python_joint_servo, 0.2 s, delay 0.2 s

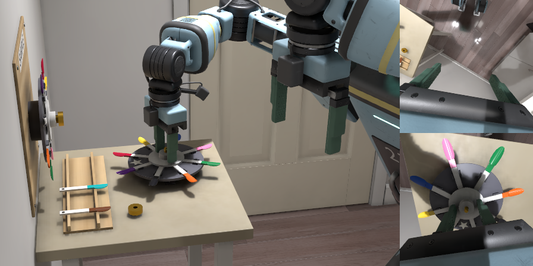R joints -8 101 41 114 97 -85 33, 433 -442 51, 0 0 -100, 2 100 0, 46. L joints 159 16 -87 80 -58 107 -111, 475 53 322, 0 0 -100, 0 100 0, 110. Torso joints 302. Base. Camera 1056 701 735, -47 -76 -44, -85 53 0
right.servo_j([-0.148, 1.770, 0.712, 1.987, 1.689, -1.480, 0.568])
right.gripper.move(0.046)
left.servo_j([2.773, 0.278, -1.526, 1.390, -1.010, 1.866, -1.930])
left.gripper.move(0.110)
torso.move(0.302)
base.move(0.000, 0.000, 0.000)

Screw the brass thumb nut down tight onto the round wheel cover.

right.servo_j([-0.115, 1.827, 0.742, 1.954, 1.757, -1.518, 0.448])
right.gripper.move(0.057)
left.servo_j([2.772, 0.278, -1.526, 1.389, -1.010, 1.866, -1.931])
